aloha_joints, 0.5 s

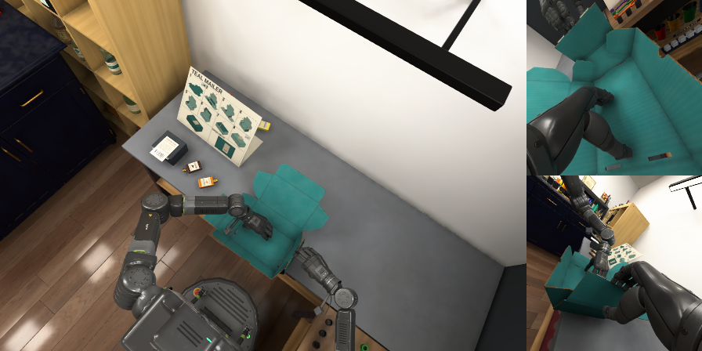R joints 31 50 -37 101 115 -52 -64, 434 -135 145, 12 52 -85, 19 83 53, 47, tips 15 17 125, 21 79 125, 3 80 125, -12 77 122, -27 79 109. L joints 52 38 -71 91 83 -52 -39, 444 86 15, 1 -2 -100, -19 98 -2, 96, tips 15 12 122, 22 -106 124, 4 -106 125, -13 -107 122, -28 -103 103. Torso joints 333. Base. Camera 147 -43 1374, 36 18 -91, 61 -79 8
[0.908, 0.667, -1.237, 1.586, 1.449, -0.907, -0.685, 1.00, 0.015, 0.012, 0.122, 0.022, -0.106, 0.124, 0.004, -0.106, 0.125, -0.013, -0.107, 0.122, -0.028, -0.103, 0.103, 0.548, 0.881, -0.645, 1.758, 1.999, -0.913, -1.115, 0.49, 0.015, 0.017, 0.125, 0.021, 0.079, 0.125, 0.003, 0.080, 0.125, -0.012, 0.077, 0.122, -0.027, 0.079, 0.109, 0.333, 0.000, 0.000, 0.000]

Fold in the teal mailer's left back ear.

[0.910, 0.660, -1.248, 1.578, 1.439, -0.919, -0.678, 1.00, 0.015, 0.012, 0.123, 0.021, -0.106, 0.124, 0.005, -0.104, 0.126, -0.012, -0.107, 0.122, -0.028, -0.104, 0.102, 0.606, 0.940, -0.626, 1.788, 2.047, -0.949, -1.062, 0.56, 0.015, 0.013, 0.125, 0.021, 0.081, 0.125, 0.004, 0.081, 0.125, -0.012, 0.081, 0.122, -0.028, 0.083, 0.109, 0.333, 0.000, 0.000, 0.000]
